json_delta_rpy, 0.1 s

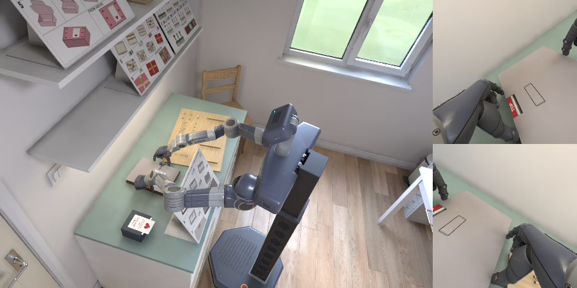R 702 35 42, -1 12 -99, 98 20 1, 58, tips 13 -3 124, 14 97 125, 6 43 74, -10 40 66, -21 39 60. L 660 237 41, 3 -11 -99, -98 -20 -1, 58, tips 13 3 125, 15 -96 125, 6 -43 75, -10 -40 66, -22 -40 59. Base. Camera -104 936 1422, 31 -64 -70, -85 -52 9

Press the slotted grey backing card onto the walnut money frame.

{"left": {"position": {"x": -0.4, "y": 0.1, "z": 0.0}}}
